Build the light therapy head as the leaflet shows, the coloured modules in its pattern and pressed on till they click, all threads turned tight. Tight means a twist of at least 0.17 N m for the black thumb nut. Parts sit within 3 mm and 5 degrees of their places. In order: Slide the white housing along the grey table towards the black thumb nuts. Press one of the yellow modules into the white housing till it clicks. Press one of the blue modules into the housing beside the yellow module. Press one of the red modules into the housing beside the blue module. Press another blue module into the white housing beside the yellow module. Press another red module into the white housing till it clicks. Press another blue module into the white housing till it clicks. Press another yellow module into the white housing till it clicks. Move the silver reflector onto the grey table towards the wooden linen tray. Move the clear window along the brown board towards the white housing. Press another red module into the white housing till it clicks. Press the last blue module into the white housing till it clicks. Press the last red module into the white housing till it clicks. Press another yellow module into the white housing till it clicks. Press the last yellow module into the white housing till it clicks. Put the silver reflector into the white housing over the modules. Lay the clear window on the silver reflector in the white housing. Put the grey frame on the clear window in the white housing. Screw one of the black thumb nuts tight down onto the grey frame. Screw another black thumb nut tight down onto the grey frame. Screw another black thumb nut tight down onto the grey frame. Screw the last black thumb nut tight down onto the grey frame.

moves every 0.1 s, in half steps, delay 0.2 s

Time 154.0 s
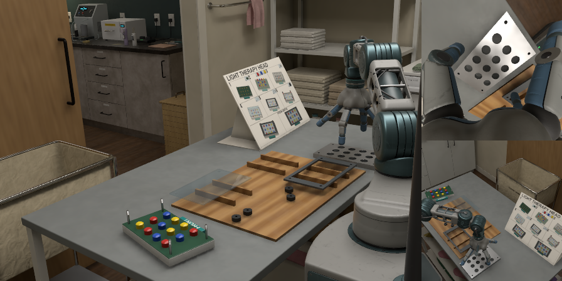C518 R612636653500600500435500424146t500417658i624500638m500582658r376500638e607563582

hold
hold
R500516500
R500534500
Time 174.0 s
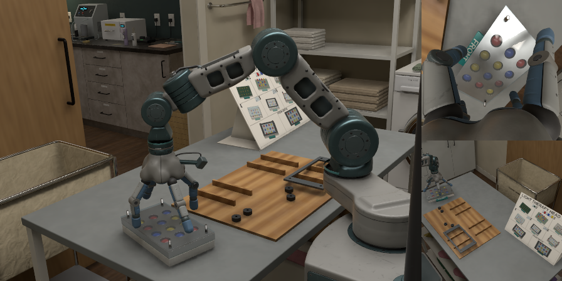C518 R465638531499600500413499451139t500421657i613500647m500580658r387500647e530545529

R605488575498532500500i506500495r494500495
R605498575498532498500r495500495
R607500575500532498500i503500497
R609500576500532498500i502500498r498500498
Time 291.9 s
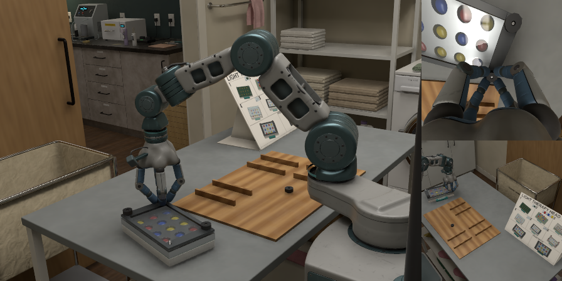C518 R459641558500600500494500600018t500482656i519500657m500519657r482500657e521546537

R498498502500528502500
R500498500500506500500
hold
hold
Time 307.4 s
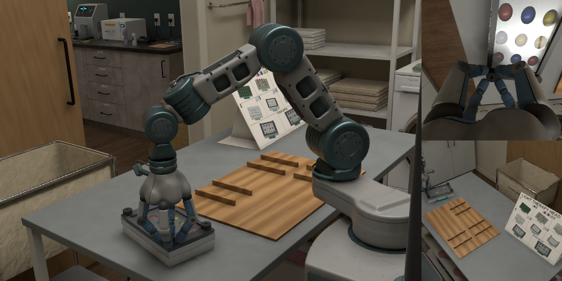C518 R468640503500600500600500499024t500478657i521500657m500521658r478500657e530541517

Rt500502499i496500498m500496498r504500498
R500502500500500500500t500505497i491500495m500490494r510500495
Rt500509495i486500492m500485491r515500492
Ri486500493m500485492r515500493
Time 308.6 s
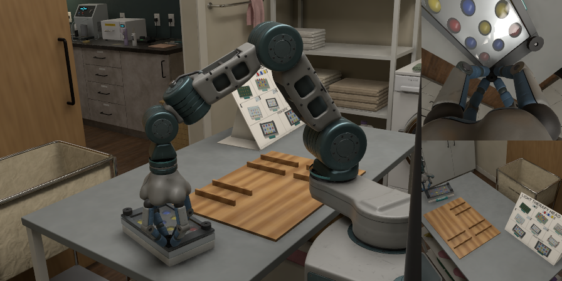C518 R468640503500600500556500417019t500481656i519500657m500519657r481500657e529540516

R498500500500624500500
R500498500500624500500
R500498500500624500500
R498498502500622500500e500504502
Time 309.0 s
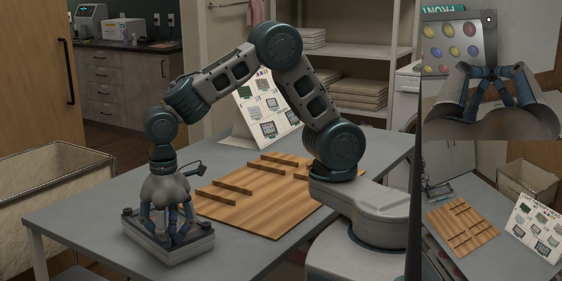C518 R468640503500600500470500405019t500481656i519500657m500519657r481500657e529540516

R500498502498622500500
R500498502498624500500
R500500502500624500500
R500498502500624500500
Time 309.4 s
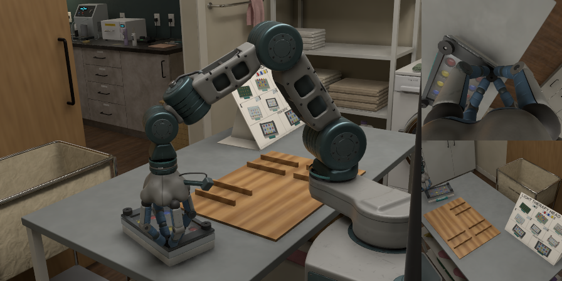C518 R467640503500600500407500464019t500481656i519500657m500519657r481500657e529540516

R500498502500624500500
R500498502500622500500
R500498500500622500500
R500498500500624500500
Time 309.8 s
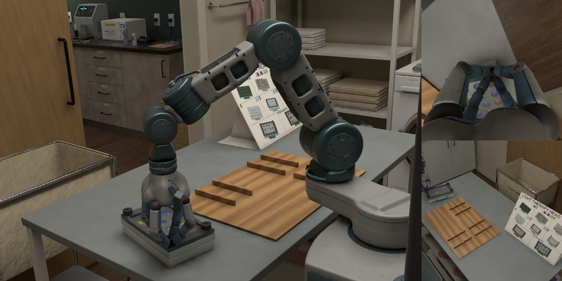C518 R467641503500600500414500551019t500481656i519500657m500519657r481500657e528539515

R500498500500624500500
R500498500500624500500
R500498500500622502500e504500501
R500500500500622500500
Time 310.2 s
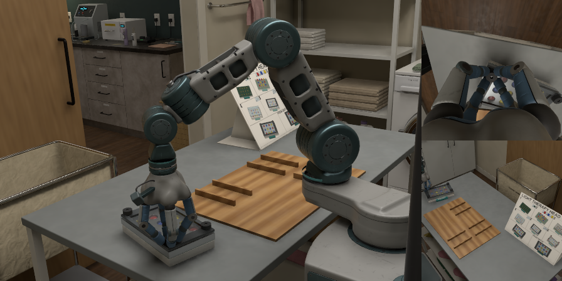C518 R468641503500600500486500599019t500481656i519500657m500519657r481500657e528538515

R502498500500624500500
R500498500500624500500
R500498500500602500500t500504499i493500497m500493497r507500497
R500498500500566500500t500499500i501500500m500499500r501500500
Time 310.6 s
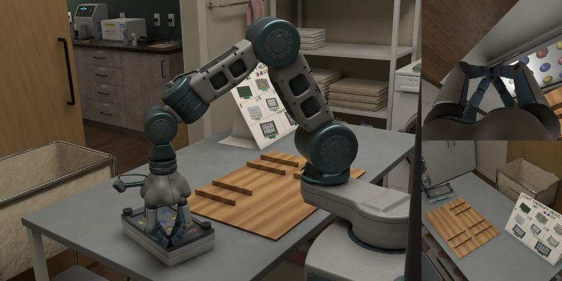C518 R468641503500600500569500573019t500481656i519500657m500519657r481500657e528537514

R500498500500506500500t500498500i502500500m500502500r498500500
R500498500500436500500t500496500i504500500m500504500r496500500
R500498500500392500500m500503499
R500500500500378500500
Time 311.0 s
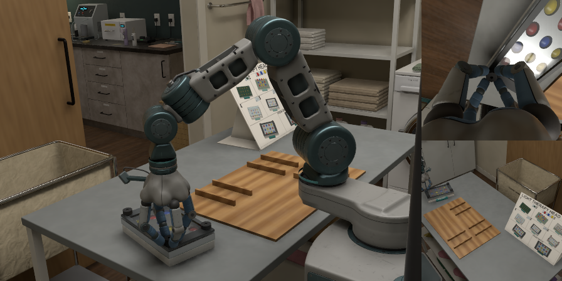C518 R468640503500600500586500550023t500479657i521500657m500521658r479500658e528537514

R500500500500376500500i502500500m500502500r498500500
R500500500500376500500t500499500m500502500
R500500500500376500500
R500500502500378500500i501500500r499500500
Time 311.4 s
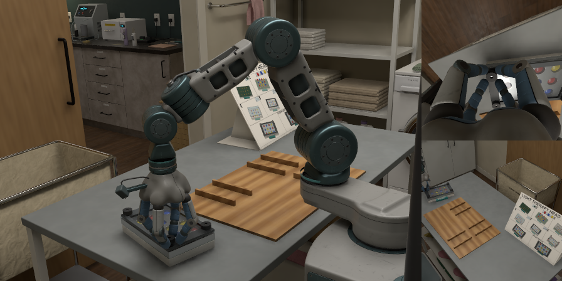C518 R467640503500600500516500599028t500476657i524500657m500524657r476500657e528537514

R500500500500378500500e507510509
R502500500500376500500
R502500500500376500500t500499500
R500500500500378500500
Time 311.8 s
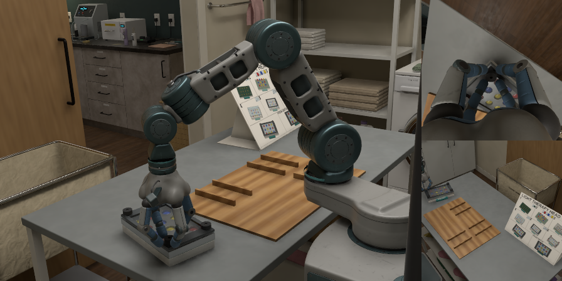C518 R467640503500600500433500574030t500475657i525500657m500525657r475500657e528538515

R498500500500378500500
R500500500500376500500
R500500500500376500500
R500500500500378500500
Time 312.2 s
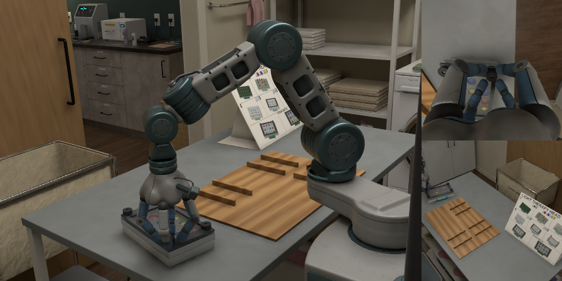C518 R468640503500600500400500494031t500475657i525500657m500525657r475500657e529539516

R500498500500378500500
R500500500500376500500
R500500500500376500500
R500500500500378500500
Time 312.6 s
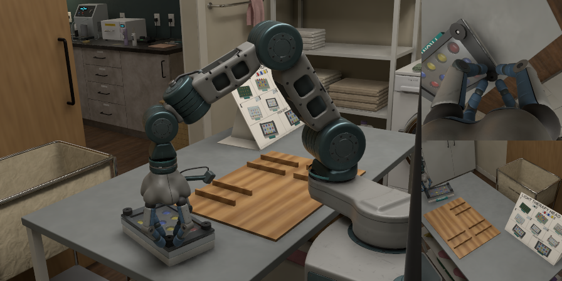C518 R467640503500600500443500418031t500474657i525500657m500525657r475500657e529539516

R500500500502378500500
R500500500502378500500
R502500500500378500500
R502500500500376500500
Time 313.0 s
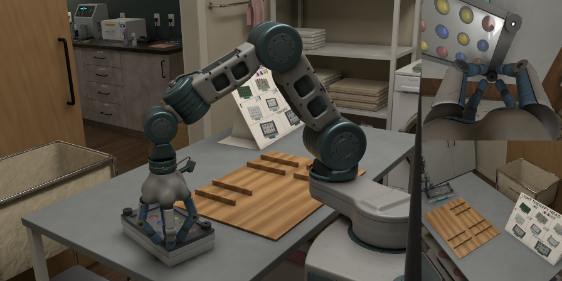C518 R467640503500600500528500404031t500474657i525500657m500525657r475500657e529540516

R500500500500376500500e504506503
R500500498500376500500
R500500500500398500500t500504500i496500500m500496500r505500500
R500500500500436502500
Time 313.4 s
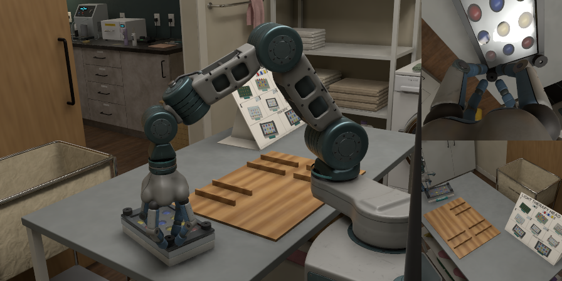C518 R468640503500600500593500463031t500474657i525500657m500525657r475500657e529540516

R500500500500468502500r505500500
Rt500504500i496500500m500496500r505500500
R500500502t500504501i496500501m500496501r505500500
Ri499500500m500499500r500500499
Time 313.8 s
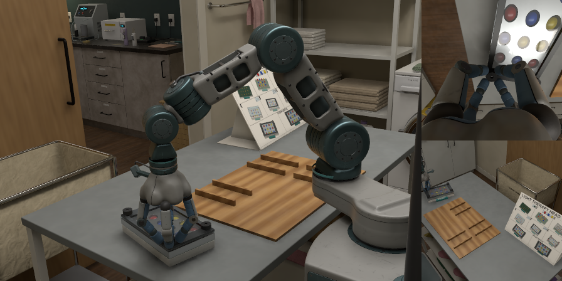C518 R468640503500600500600500505024t500478657i522500657m500521657r479500658e530541517

Rt500501499i496500498m500496498r505500497
R500502500500510498500t500505496i490500494m500490494r512500494
R500502500500550498500t500508495i485500492m500485492r517500492
R500500500500594500500
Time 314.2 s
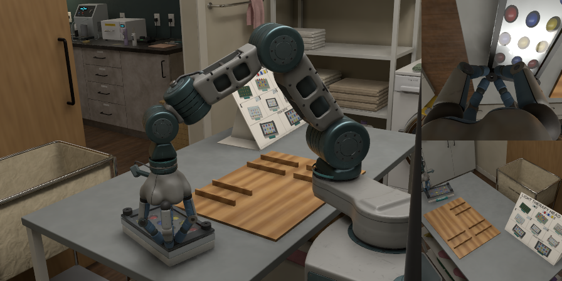C518 R468640503500600500600500504021t500480658i520500657m500520657r480500657e530541517

R500500500500618502500
R500500500500624500500
R500500500500624500500e500504500
R500500500500624500500
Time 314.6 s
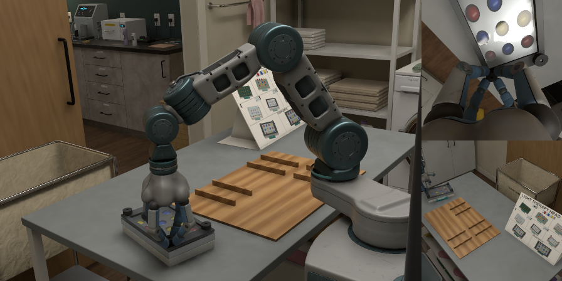C518 R468641503500600500580500440019t500481656i519500657m500519656r482500657e529540516

R500498500500624500500
R500500500500622498500
R500500500500622500500
R500500500500624500500
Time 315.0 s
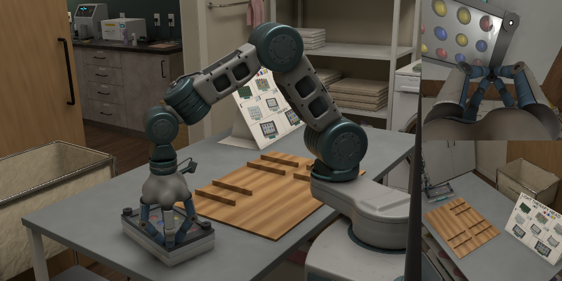C518 R467641503500600500503500400019t500481656i519500657m500519656r482500657e529540516

R500500500498624500500
R500500500498622500500
R500500500500622500500
R500500500500624500500
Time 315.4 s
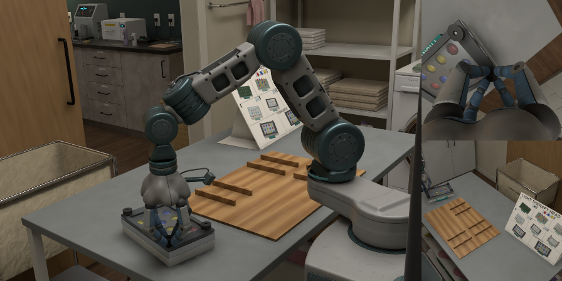C518 R467641503500600500424500435019t500481656i519500657m500519656r482500657e529539516

R500500500500624500500e500504502
R500500500500624500500
R500500500498622500500
R500500500498622500500
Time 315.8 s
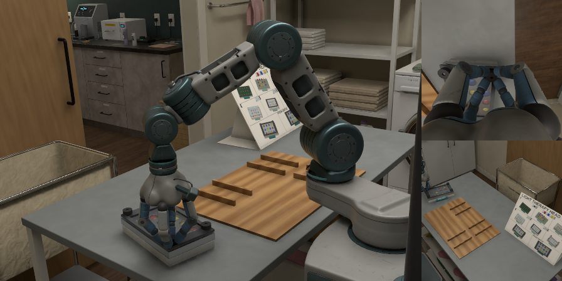C518 R468641503500600501402500519019t500481656i519500657m500519656r482500657e529539515

R500498500500624500500
R500500500500624500500
R500500500500624500500
R500500500500622500500
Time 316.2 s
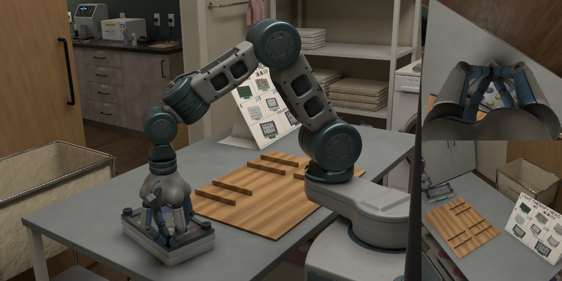C518 R468641503500600500454500589019t500481656i519500657m500519656r482500657e528538515

R500500500500622500500
R500500500500624500500
R500500500500624500500
R500500500502616500500t500506497i490500495m500490495r511500494e502500500
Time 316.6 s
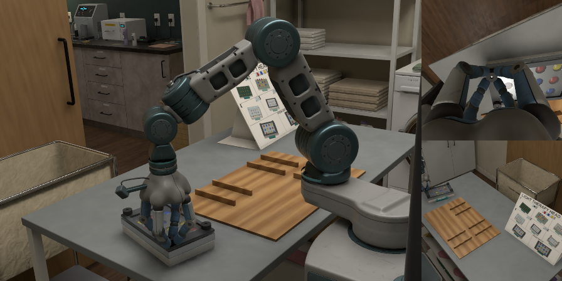C518 R468641503500600500540500591019t500481656i519500657m500519656r482500657e528537514

R500500500502584500500t500502499i497500498m500497498r504500498
R500498500500540500500t500499500i501500500m500501500r499500500
R500498500500472500500t500497500i503500500m500503500r497500500
R500496502500412500500t500496500i503500500m500503500r497500500
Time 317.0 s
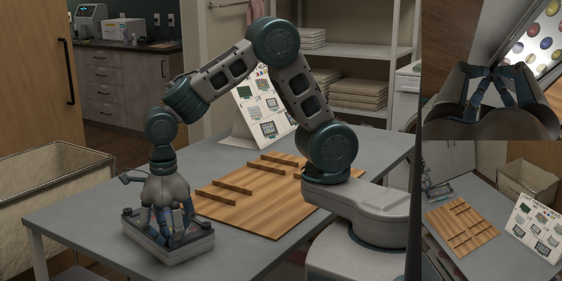C518 R468641503500600500590500543020t500480656i520500657m500520657r481500657e528537514

R500496502500382500500t500497500
R500498500500376500500i502500500m500502500r496500500
R500500500500376500500
R500500500500376500500i501500500m500501500
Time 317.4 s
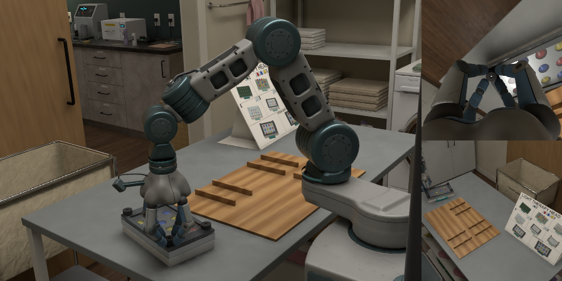C518 R467640503500600500548500587027t500477657i523500657m500523657r478500657e528537514

R500500500500378500500t500499501i501500501m500502501
R500500500500378500500i501500501
R500500500500376500500
R500500500500376500500t500499500i501500500
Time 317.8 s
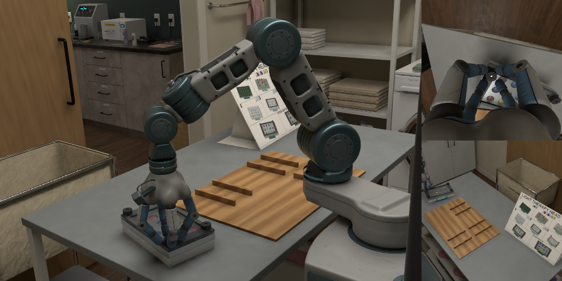C518 R467640503500600500462500592030t500476657i524500657m500524657r475500657e528538515

R500500500500378500500
R500500500500378500500e503508505
R500500500500376500500
R502500500500376500500
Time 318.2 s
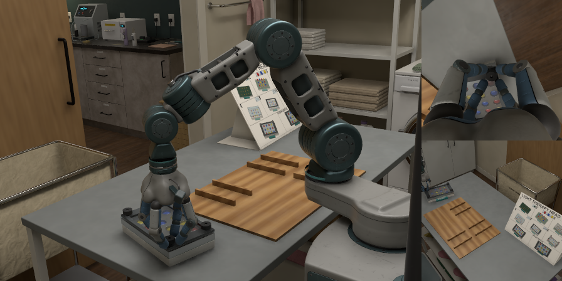C518 R467640503500600500404500528031t500475657i525500658m500525658r475500657e529538515

R500500500500378500500
R500500500500378500500
R500500500502378500500
R500500500502376500500
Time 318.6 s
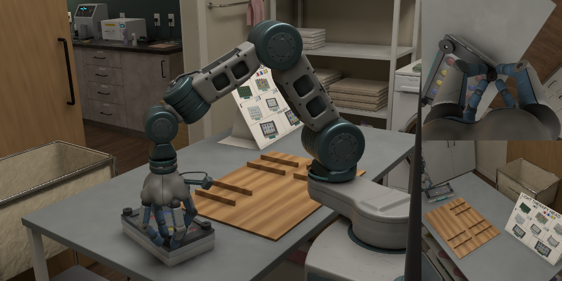C518 R468640503500600499418500442031t500475657i525500657m500525658r475500657e529539516

R500500498500376500500
R500500500500378500500
R500500500500378500500
R500500500500376500500
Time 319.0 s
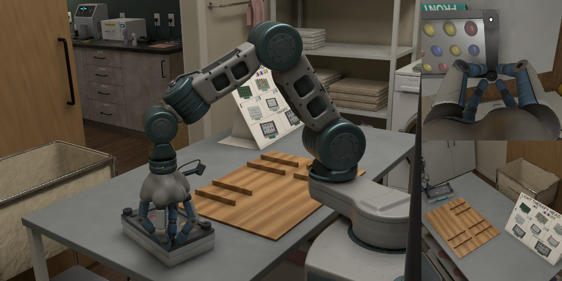C518 R467640503500600500495500400031t500475657i525500657m500525658r475500657e529540516

R500500500500376500500e505510505
R500500500500378500500
R502500500500378502500
R500502500500384502500t500505500i495500500m500495500r505500500
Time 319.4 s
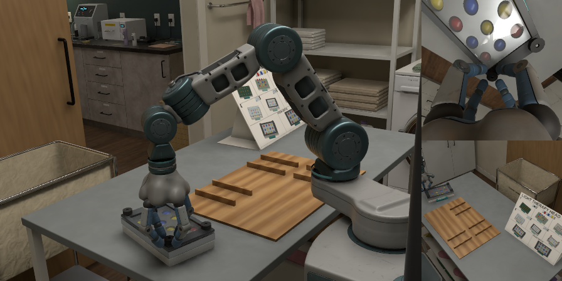C518 R467640503500600500575499434031t500475657i525500657m500525658r475500657e529541517

R500502500500414500500
R500502500500452500500t500505500i495500500m500495500r505500500
R500500500500480500500t500505500i495500500m500495500r505500500
Rt500505500i495500500m500499500r505500500
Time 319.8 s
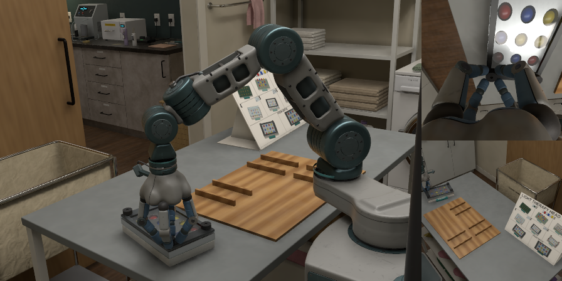C518 R468641503500600500600500499023t500479657i522500658m500521658r479500657e529541517

R500500500t500502499i497500498m500496498r503500498
Rt500505497i491500495m500490495r509500495
Rt500509495i486500492m500484492r514500492
R500500500500526500500t500509495i485500492m500484492r515500492
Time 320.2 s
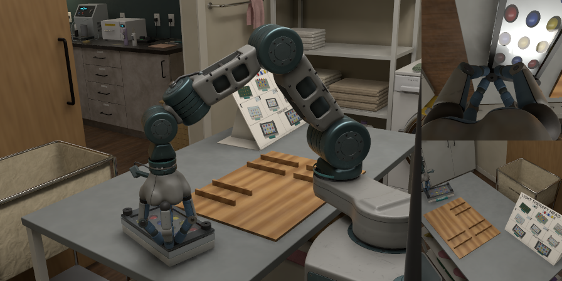C518 R467641503500600500600500504021t500481658i520500658m500520658r480500658e529541517

R500498500500574500500i486500493r514500493
R500498500500610500500
R500498500500622500500
R500498500502624500500
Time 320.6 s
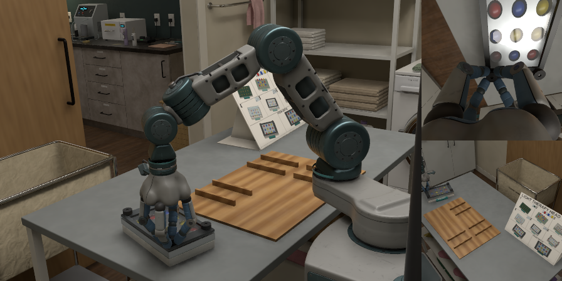C518 R468641503500600500595499470018t500482657i519500657m500519657r481500657e529541517

R500498500502624500500
R500498500500624500500
R500498500500622500500
R500498500500622500500e504504503
